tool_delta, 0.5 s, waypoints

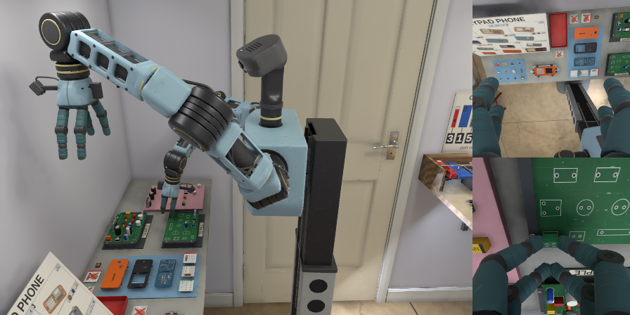R -276 783 1239, -20 98 -1, 3 -1 -100, 10, tips 18 -14 131, 19 13 130, -19 4 131, -19 -7 130. L -318 279 717, 0 100 0, 5 0 100, 112, tips 19 66 131, 19 -66 131, -19 -66 131, -19 66 131. Base. Camera 813, 0 41 91, 100 0 0

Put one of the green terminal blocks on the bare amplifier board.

R500499501502496502490t500509497i500486494m500486493r500513493 L500500500 B500500500
